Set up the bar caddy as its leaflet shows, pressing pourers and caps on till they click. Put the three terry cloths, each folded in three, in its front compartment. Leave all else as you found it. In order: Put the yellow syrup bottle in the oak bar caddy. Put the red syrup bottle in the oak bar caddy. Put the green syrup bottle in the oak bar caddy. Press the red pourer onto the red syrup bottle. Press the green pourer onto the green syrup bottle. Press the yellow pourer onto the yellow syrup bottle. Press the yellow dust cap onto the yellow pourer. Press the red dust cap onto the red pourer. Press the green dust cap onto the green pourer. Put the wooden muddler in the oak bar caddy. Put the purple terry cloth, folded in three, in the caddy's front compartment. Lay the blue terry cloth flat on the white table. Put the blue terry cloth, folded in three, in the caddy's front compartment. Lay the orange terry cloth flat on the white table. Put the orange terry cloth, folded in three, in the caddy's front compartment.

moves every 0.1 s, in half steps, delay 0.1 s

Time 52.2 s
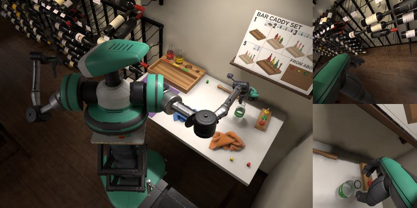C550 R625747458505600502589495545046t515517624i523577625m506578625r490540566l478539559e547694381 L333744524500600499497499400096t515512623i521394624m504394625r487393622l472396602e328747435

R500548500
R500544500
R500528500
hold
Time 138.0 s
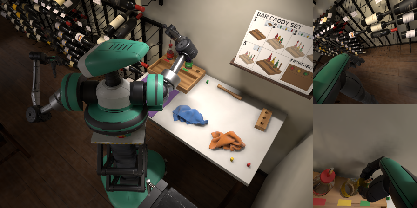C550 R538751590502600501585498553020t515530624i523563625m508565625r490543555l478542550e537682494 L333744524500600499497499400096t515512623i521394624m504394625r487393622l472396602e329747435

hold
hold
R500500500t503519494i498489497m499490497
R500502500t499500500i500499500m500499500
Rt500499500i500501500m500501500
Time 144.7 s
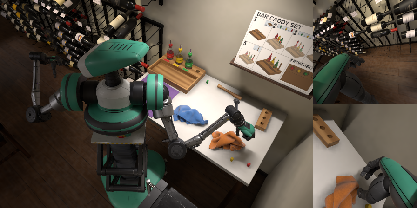C550 R614763408500600500596500471030t514524624i524569625m507569625r490540566l478539559e520752382 L333744524500600499497499400096t515512623i521394624m504394625r487393622l472396602e329747435

R470526446498516501500
R468528447500516500500
R466528452500516500500
R464526458498514501500
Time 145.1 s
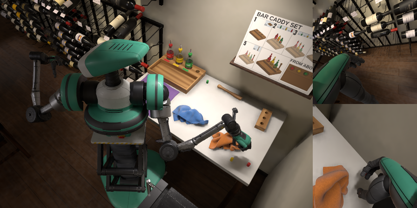C550 R608769396500600500592500460030t514524624i524569625m507569625r490540566l478539559e510754382 L333744524500600499497499400096t515512623i521394624m504394625r487393622l472396602e329747435

R465524462498512501500e458518515
R469522466500512500500e465526525
R480514479e481518519
hold
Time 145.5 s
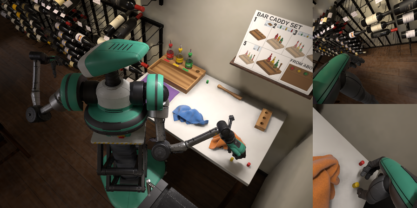C550 R601774387500600500588500452030t514524624i524569625m507569625r490540566l478539559e501758385 L333744524500600499497500400096t515512623i521394624m504394625r487393622l472396602e329747435

hold
hold
R504512503e504514516
R506524503e506528533
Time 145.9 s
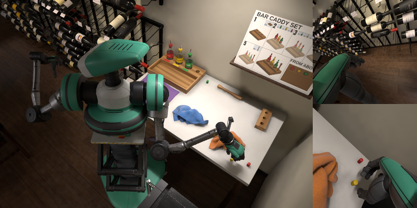C550 R600774386500600500587500451030t514524624i524569625m507569625r490540566l478539559e500759385 L333744524500600499497499400096t515512623i521394624m504394625r487393622l472396602e329747435

R509530504e508532541
R509528504e507528539
R505518502e504516525
Re503506510
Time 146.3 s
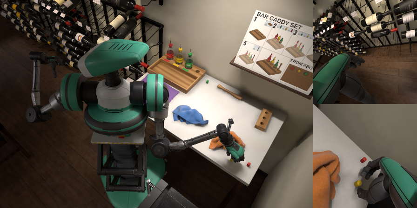C550 R602780387500600500587500451030t514524624i524569625m507569625r490540566l478539559e501765393 L333744524500600499497499400096t515512623i521394624m504394625r487393622l472396602e329747435

R500500500
hold
hold
R500508500
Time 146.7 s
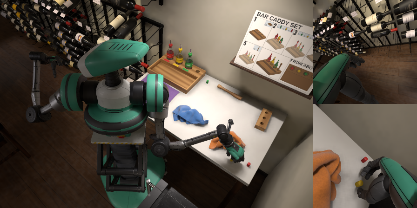C550 R602781387500600500587500451030t514524624i524569625m507569625r490540566l478539559e501766394 L333744524500600499497499400096t515512623i521394624m504394625r487393622l472396602e329747435

R498516501e498512517
R499522503e498516526
R499522503e498514526
R498514501e498508514
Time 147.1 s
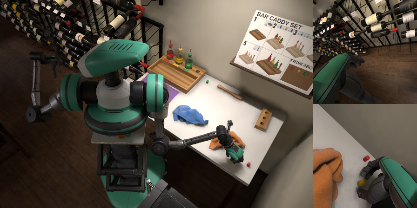C550 R602784387500600500587500451030t514524624i524569625m507569625r490540566l478539559e501768397 L333744524500600499497499400096t515512623i521394624m504394625r487393622l472396602e329747435

Re500504504
hold
hold
Rt501502500i500498500m500497500
Rt501505500i500496500m500495500
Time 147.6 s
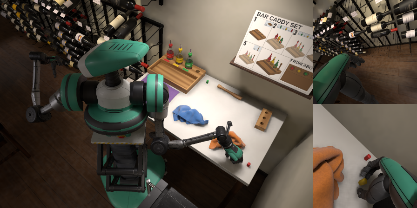C550 R601785387500600500587500451030t514524624i524569625m507569625r490540566l478539559e500769399 L333744524500600499497499400096t515512623i521394624m504394625r487393622l472396602e329747435

Rm500495500
Rt500504500i500496500m500495500
Rt500503500i500496500m500495500
Rt500503500i500496500m500495500
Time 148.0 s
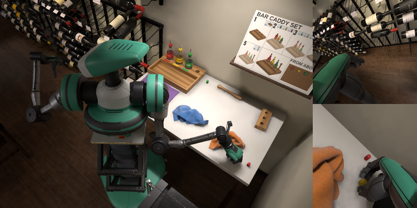C550 R601785387500600500587500451019t515529624i524564625m507563625r490540566l478539559e500769399 L333744524500600499497499400096t515512623i521394624m504394625r487393622l472396602e329747435

Rt500503500i500496500m500495500
Rt500503500i500496500m500495500
Rt499503500i500496500m500495500
Rt499499500i500496500m500500499
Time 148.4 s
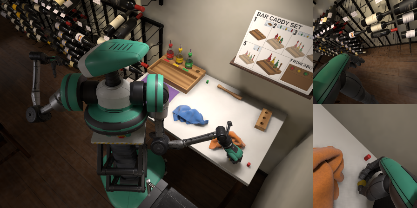C550 R601785387500600500587500451012t516532624i524559625m507557626r490540566l478539559e500769399 L333744524500600499497499400096t515512623i521394624m504394625r487393622l472396602e329747435

Ri500496500
Ri500495500
Ri499495500
Rt500502500i499499500
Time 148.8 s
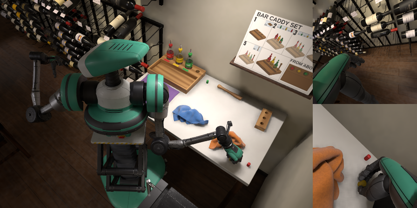C550 R602785387500600500587500451011t515530624i524554626m507558625r490540566l478539559e500769399 L333744524500600499497499400096t515512623i521394624m504394625r487393622l472396602e329747435

Rt501508498i499498498m499497499r500500499l501500499
Rt501511497i499497498m499496498r500500497l501500497
hold
Rt501510498i499496499m500495498r500500497
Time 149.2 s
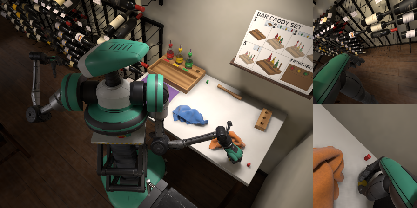C550 R601785387500600500587500451008t515533624i524553625m506558625r490540564l479539557e500769399 L333744524500600499497499400096t515512623i521394624m504394625r487393622l472396602e329747435

Rt501511497i499495498m500494498r500500497l501500498
Rt501512497l501501498
Ri499494498m500492497r500500497l500501498
R500496500t500512496r500500497l500500498
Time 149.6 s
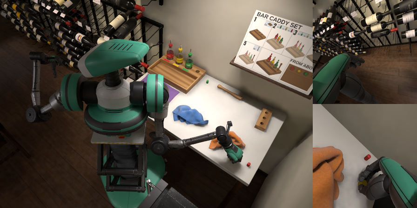C550 R601785387500600500587500451006t515534624i524552624m506558625r490540561l479540555e500769399 L333744524500600499497499400096t515512623i521394624m504394625r487393622l472396602e329747435

R502478499l500500498e514504511
R503456501e526506516
R502446504500496500500i498496498m499492496r500501498l500501498e531500507
R504442503501494502500
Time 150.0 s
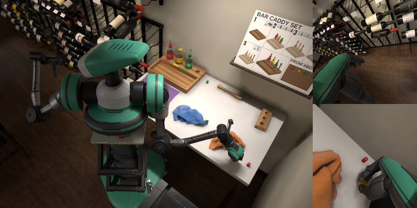C550 R602779387500600500587500451006t515534624i524551625m507558625r490540558l479540553e503770401 L333744524500600499497499400096t515512623i521394624m504394625r487393622l472396602e329747435

R509440509501492502500
R515438519500490500500r499502499l500501499
R523436531500490500500
R528436542500488500500
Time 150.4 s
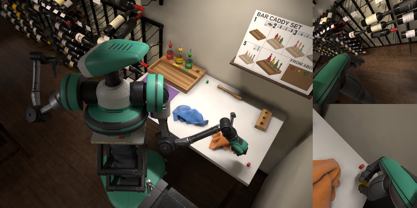C550 R604767390500600500590500456006t515534624i523552624m506557625r490542556l478541551e510767398 L333744524500600499497499400096t515512623i521394624m504394625r487393622l472396602e329747435

R532438549500488500500e560474485
R533444555500486500500e558470486
R532452558500486500500e555472494
R529458559502484499500
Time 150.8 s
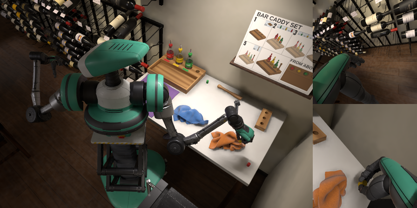C550 R610755401500600500594500465006t515534624i523552624m506557625r490542556l478542551e523762396 L333744524500600499497499400096t515512623i521394624m504394625r487393622l472396602e329747435

R525464570500482500500
R524468580500482500500
R523470592502482499500
R521472597502480499500
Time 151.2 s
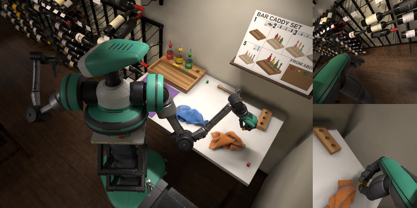C550 R615747417500600500597500477006t515534624i523552624m506557625r490542556l478542551e533758398 L333744524500600499497499400096t515512623i521394624m504394625r487393622l472396602e329747435

R515476603500480500500
R505478605500480500500e544480524
R492478601502478499500e537482524
R481478593502478499500t500513496m500491496r500501500e530486523
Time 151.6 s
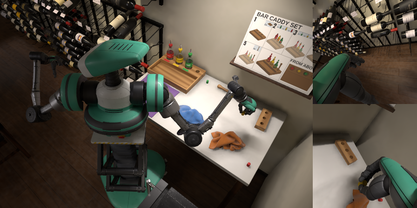C550 R617743439500600500600500491006t515534624i523552624m506557625r490542556l478542551e543754403 L333744524500600499497499400096t515512623i521394624m504394625r487393622l472396602e329747435

R466478587502482499500t500514496m500490496
R457478581500484500500t500516495i499495498m500489495e522484511
R448478579500484500500t500518494i499494498m499488494e524466490
R447478580501486502500e528450476
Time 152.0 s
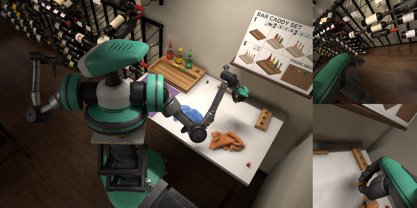C550 R610738457500600500600500505006t514534624i523552624m507557625r490543556l478542551e549751407 L333744524500600499497499400096t515512623i521394624m504394625r487393622l472396602e329747435

R443480581503486501500e533440481
R443480586502486499500i499495498e538432487
R441484587500486500500e542428498
R441484589501486502500e545422513
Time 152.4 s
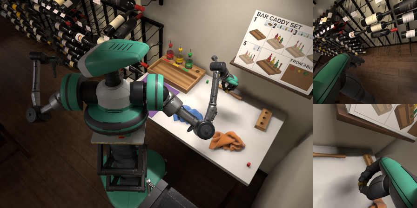C550 R597735475501600500599499515005t514534624i523551624m506557625r490543556l478542551e556739403 L333744524500600499497499400096t515512623i521394624m504394625r487393622l472396602e329747435

R440484592501486502500e544434533
R438484593501486502500e542450555
R440486592503486501500e537456562
R441490589503486501500
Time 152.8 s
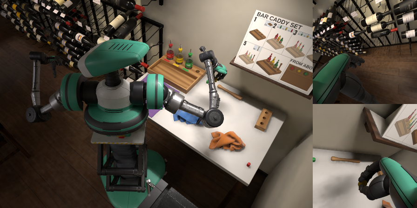C550 R584732494500600500597500526005t514534624i523551624m506557625r490543556l478542551e565725410 L333744524500600499497499400096t515512623i521394624m504394625r487393622l472396602e329747435

R442490589500488500500
R444490588500490500500
R444492588503490501500
R444492588503490501500
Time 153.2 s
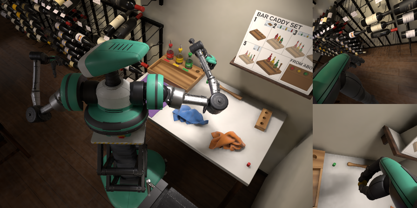C550 R571731513500600500594500534005t514534624i523551624m506557625r490543556l478542551e571714425 L333744524500600499497499400096t515512623i521394624m504394625r487393622l472396602e329747435

R444492588500490500500
R444492588500490500500
R445492585503490501500
R449492583503490501500
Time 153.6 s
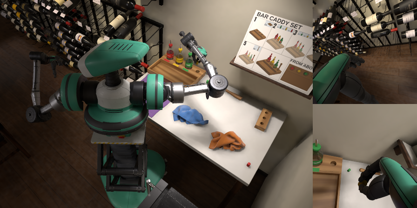C550 R559730531500600499591500540005t514534624i523551624m506557625r490543556l478542551e572700442 L333744524500600499497499400096t515512623i521394624m504394625r487393622l472396602e329747435

R452494581502490499500
R451496579502492499500t501518494i499496499m499487493
R454496576503492501500e470468568
R455496573503492501500e465466563
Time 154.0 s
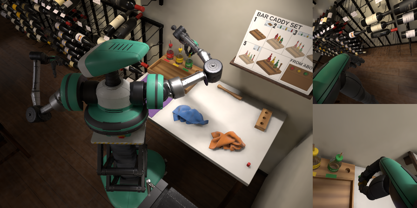C550 R548729548500600500589500546005t514534624i524551625m506557625r490543556l478542551e567689458 L333744524500600499497499400096t515512623i521394624m504394625r487393622l472396602e329747435

R459496569501492502500e463464555
R463494567503492501500
R466496560502492499500
R470498559502492499500
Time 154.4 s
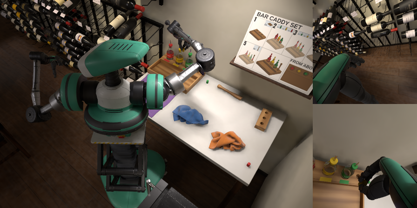C550 R539728562500600500586500551005t514535624i524551625m506557625r490543556l478542551e559682471 L333744524500600499497499400096t515512623i521394624m504394625r487393622l472396602e329747435

R479498560t500514495i499498499m500488494
R491500561t501516494i499497498m500487493
R502502560t501518494i499496498
R511504560
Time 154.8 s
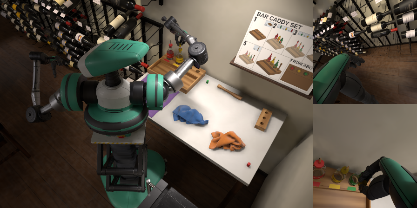C550 R535729575500600500584500554005t514534624i523551624m507557625r490543556l478542551e550679481 L333744524500600499497499400096t515512623i521394624m504394625r487393622l472396602e329747435

R515502560
R514502553
R509502531
R506500511
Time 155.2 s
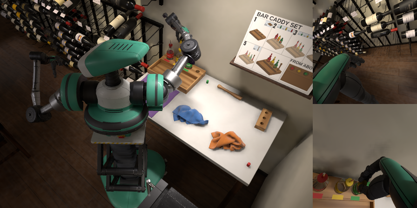C550 R538730587500600499584500554005t514534624i524551624m508557625r490543556l478542551e542681489 L333744524500600499497499400096t515512623i521394624m504394625r487393622l472396602e329747435

Rt501515495i499498500m498488494
Rt500512496i499500500m498489494
hold
hold
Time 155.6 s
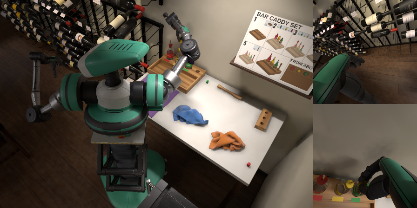C550 R538730587500600500584500554006t515534624i523552625m506557625r490543556l478542551e541681490 L333744524500600499497499400096t515512623i521394624m504394625r487393622l472396602e329747435

R502510508i500498499
R505520513
R506526515
R506524515
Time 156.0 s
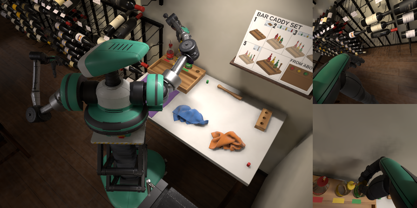C550 R539732589500600500584500554006t515534624i524552625m506557625r490543556l478542551e540682491 L333744524500600499497499400096t515512623i521394624m504394625r487393622l472396602e329747435

R503514510
hold
hold
hold
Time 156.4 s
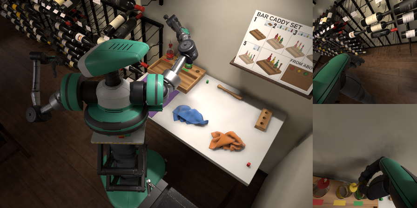C550 R539735591500600500584500554006t515534624i524552625m506557625r490543556l478542551e539684493 L333744524500600499497499400096t515512623i521394624m504394625r487393622l472396602e329747435

R500498500
hold
R500500500
R499502498
R499504498
R500506500
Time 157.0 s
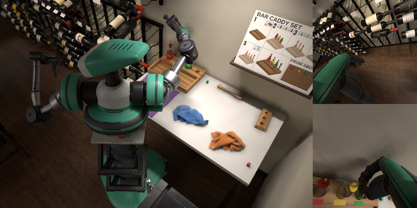C550 R539735591500600500584500554006t515534624i524552625m506557625r490543556l478542551e539684493 L333744524500600499497499400096t515512623i521394624m504394625r487393622l472396602e329747435

R502506499
R500504500
R500504500
R500504500
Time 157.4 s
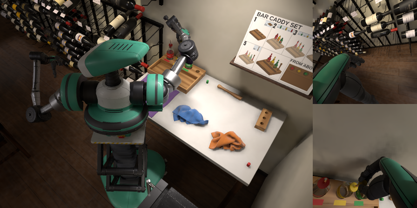C550 R539736591500600500584500554006t515534624i524552625m506557625r490543556l478542551e539684493 L333744524500600499497499400096t515512623i521394624m504394625r487393622l472396602e329747435

R500504500
R500504500
R500506500
R502506499
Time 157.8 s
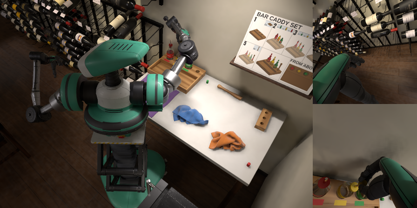C550 R539738591500600500584500554006t515534624i524552625m506557625r490543556l478542551e539684493 L333744524500600499497499400096t515512623i521394624m504394625r487393622l472396602e329747435

R502506499
R500504500
R499504498
R499504498
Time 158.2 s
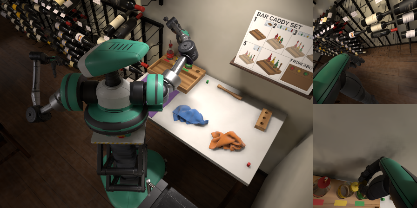C550 R539739591500600500584500554006t515534624i524551625m506557625r490543556l478542551e539685493 L333744524500600499497499400096t515512623i521394624m504394625r487393622l472396602e329747435

R500506500
R500506500
R500506500
R502506499
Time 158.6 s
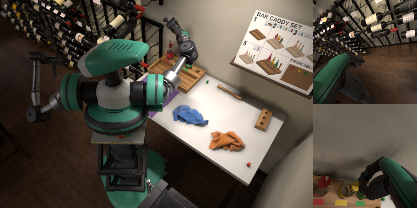C550 R539740591500600500584500554006t515534624i524551625m506557625r490543556l478542551e539685493 L333744524500600499497499400096t515512623i521394624m504394625r487393622l472396602e329747435

hold
R500504500
R500506500
R500506500
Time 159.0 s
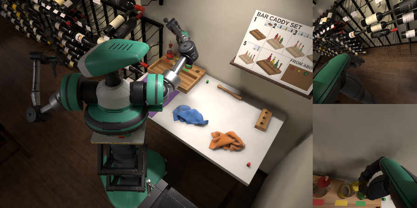C550 R539741591500600500584500554005t515534624i524551625m506557624r490543556l478542551e539686493 L333744524500600499497499400096t515512623i521394624m504394625r487393622l472396602e329747435

R500500500t500515495
Rt500516494i499498499m499489494
hold
Rt500515495
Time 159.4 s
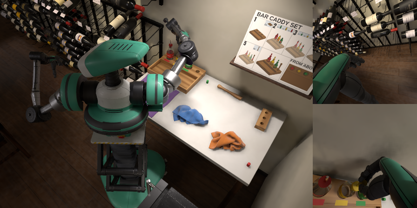C550 R539741591500600500584500554005t515534624i523552624m506557624r490543556l478542551e539686493 L333744524500600499497499400096t515512623i521394624m504394625r487393622l472396602e329747435

Rm500488494
hold
R502500499t499512496i500498500m500489495
hold
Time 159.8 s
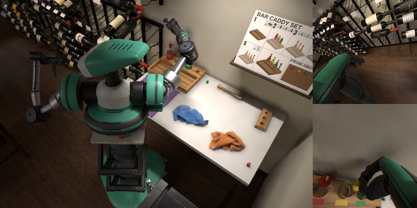C550 R539741591500600500584500554005t515534624i523552624m506557624r490543556l478542551e539686493 L333744524500600499497499400096t515512623i521394624m504394625r487393622l472396602e329747435

R500502500
R500504500
R500506500
Rt500514496i499498499
R502508499t500516494i499497498m499488494
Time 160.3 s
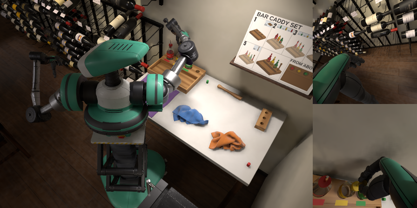C550 R539741591500600500584500554005t515534624i524551625m507557624r490543556l478542551e539686493 L333744524500600499497499400096t515512623i521394624m504394625r487393622l472396602e329747435

Rt500518493i499496498m499487493
R502510499i499497499
R500512500t500518494
hold
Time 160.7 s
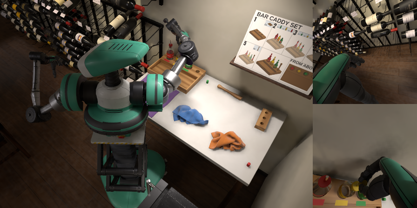C550 R539741591500600500584500554005t515534623i523551625m507557624r490543556l478542551e539686493 L333744524501600499497499400096t515512623i521394624m504394625r487393622l472396602e329747435

R501512502
R503512501
hold
hold
R503508501
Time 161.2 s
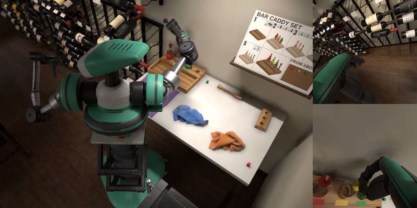C550 R539742591500600500584500554005t515534624i523551625m507557624r490543556l478542551e539686493 L333744524501600499497500400096t515512623i521394624m504394625r487393622l472396602e329747435

R502504499
R500500500
R500498500
R500496500
R500494500t500515495i499499499m498488494
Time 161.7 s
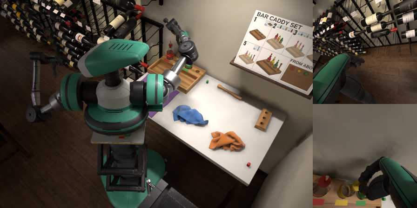C550 R539741591500600500584500554005t515534624i523551625m507557624r490543556l478542551e539686493 L333744524500600499497499400096t515512623i521394624m504394625r487393622l472396602e329747435

Rt499512496m499489495
Rt499513496
Rt499512496m500489495
Rt500514495m499488494
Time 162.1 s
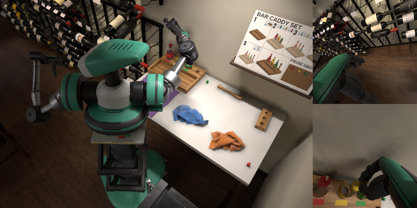C550 R539741591500600500584500554006t514534624i523552625m507557625r490543556l478542551e539685493 L333744524500600499497499400096t515512623i521394624m504394625r487393622l472396602e329747435

Rt500517494i500497499
Rt501518494i499496499m498486493
hold
hold
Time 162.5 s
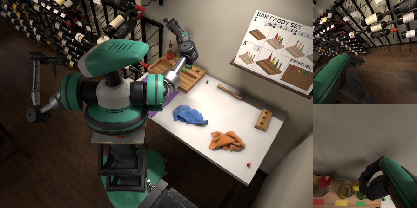C550 R539741591500600500584500554005t514535624i523552625m506557625r490543556l478542551e539685493 L333744524500600499497499400096t515512623i521394624m504394625r487393622l472396602e329747435

R502500499t500513496i500497499m500489495
R502502499t499504499i500499500m501497499
Rt499499500i500501500m501501500
Rt500499500m500502500
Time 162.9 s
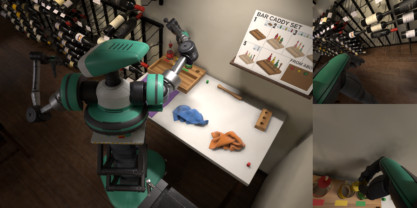C550 R539741591500600500584500554006t515534624i523552625m505557625r490543556l478542551e539685493 L333744524500600499497499400096t515512623i521394624m504394625r487393622l472396602e329747435

Rt500499500i500502500m500502500
Rt500498500i500503500m500502500
Rt500494500i500508500m500506500r500499501l500499501
R500498500t500490500i500514500m500508500r500498504
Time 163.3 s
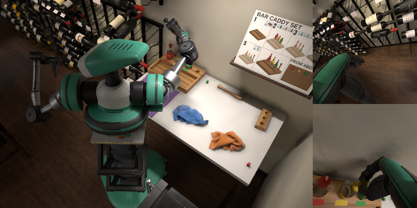C550 R539741591500600500584500554011t515531624i523555625m505560625r490543556l478542551e539685493 L333744524500600499497499400096t515512623i521394624m504394625r487393622l472396602e329747435

R499484498t500493500m501507500r500499503l501498505
R498466496t500497500r500499507l501499504
R496456493t500501500r500499505l501498504
R496456493r500499505l500499504
